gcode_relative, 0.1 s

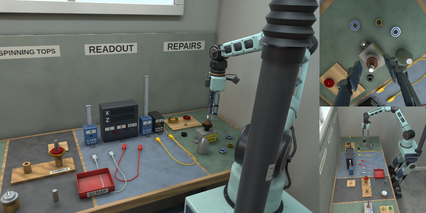R 535 -230 155, 2 -3 -100, -90 43 -3, 55. Base. Camera -348 456 621, 84 -39 -38, -41 -91 3

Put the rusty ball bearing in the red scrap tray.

G91 G1 X4.7 Y3.5 Z-0.2 A0.2 B0.5 C-2.7 S54.9
